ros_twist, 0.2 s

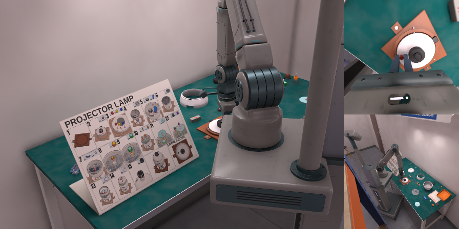R 172 -280 42, 0 0 -100, 32 -95 0, 12. Base. Camera 68 980 790, 21 -85 -48, -98 -22 -5

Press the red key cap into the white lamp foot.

twist: {linear: {x: 0.001, y: 0.001, z: -0.023}, angular: {x: 0.00, y: 0.00, z: 0.00}}
gripper: {position: 0.000}
cmd_vel: {linear: {x: 0.000, y: 0.000}, angular: {z: 0.00}}
